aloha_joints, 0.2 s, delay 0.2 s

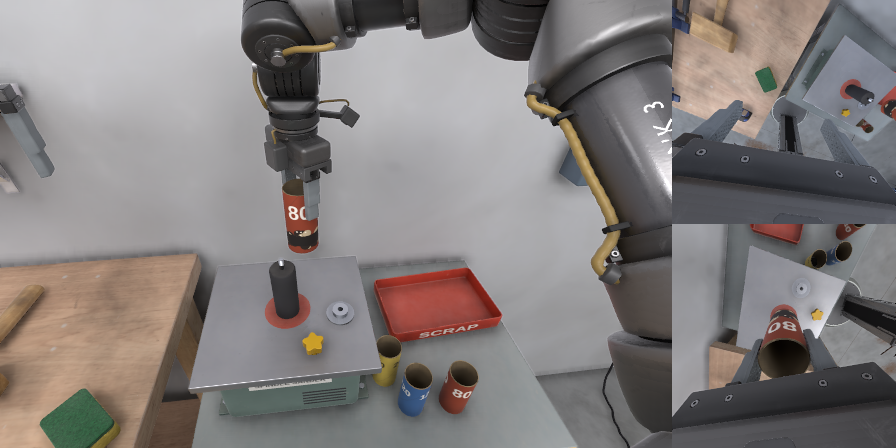R joints 130 10 -124 83 -70 41 -127, 571 -146 454, 0 -1 -100, -97 -26 0, 53. L joints 143 6 -140 67 -81 63 132, 567 214 582, 0 0 -100, 0 -100 0, 110. Torso joints 931. Base. Camera 130 -30 754, 74 -30 -61, -37 -93 0
[2.487, 0.102, -2.438, 1.173, -1.406, 1.092, 2.306, 1.00, 2.263, 0.179, -2.160, 1.444, -1.229, 0.722, -2.216, 0.48, 0.931, 0.000, 0.000, 0.000]

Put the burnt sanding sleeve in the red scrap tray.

[2.489, 0.105, -2.437, 1.176, -1.407, 1.090, 2.306, 1.00, 2.217, 0.386, -2.211, 1.565, -1.212, 0.590, -2.176, 0.44, 0.931, 0.000, 0.000, 0.000]
